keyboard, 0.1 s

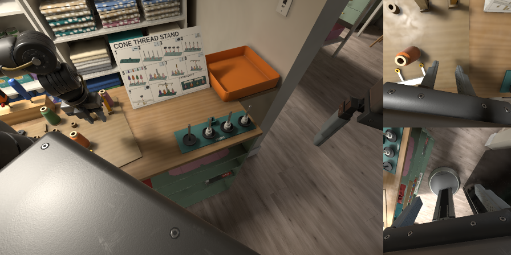R 272 255 133, 0 100 0, 87 0 -49, 110. L -350 520 412, 2 99 13, 98 -4 17, 36. Base. Head 29 54. Camera 1525, 0 81 58, 100 0 0

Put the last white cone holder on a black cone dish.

L> a28 f3 s1 e2
